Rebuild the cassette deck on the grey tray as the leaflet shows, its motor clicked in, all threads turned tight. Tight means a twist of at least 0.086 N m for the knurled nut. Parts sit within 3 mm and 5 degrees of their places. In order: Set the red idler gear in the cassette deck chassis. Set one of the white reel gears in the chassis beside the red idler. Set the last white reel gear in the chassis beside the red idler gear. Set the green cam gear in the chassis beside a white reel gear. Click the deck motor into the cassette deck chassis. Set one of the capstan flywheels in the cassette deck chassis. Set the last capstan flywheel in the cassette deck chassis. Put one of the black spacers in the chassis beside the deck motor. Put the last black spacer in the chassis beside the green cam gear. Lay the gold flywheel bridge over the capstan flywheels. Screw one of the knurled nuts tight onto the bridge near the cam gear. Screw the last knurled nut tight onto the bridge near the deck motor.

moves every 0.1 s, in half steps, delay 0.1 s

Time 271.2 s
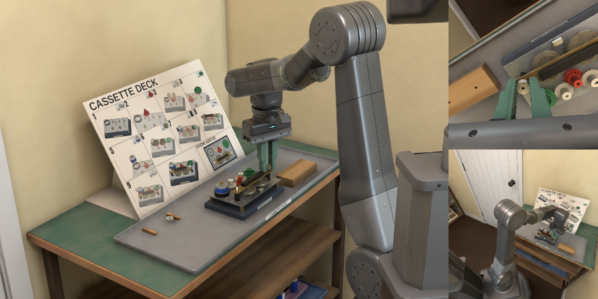C524 R518667596500600500404500471015e549567520

R502498500502604500500
R502498500502604500500
R502498498502604500500
R502498498500606500500
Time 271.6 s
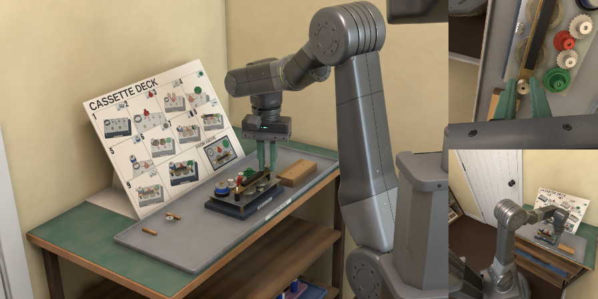C524 R518667596501600500412500547015e549567519

R502498498500606500500
R502498500502604500500
R502498500502604500500
R502498498502604500500
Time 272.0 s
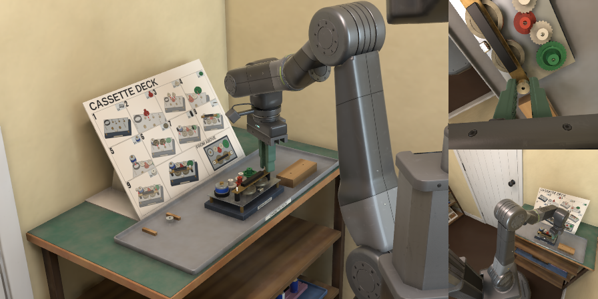C524 R518667596501600500471500596015e549567520

R502498498502604500500
R502498498502606500500
R502498498500606500500
R502498498500598500500
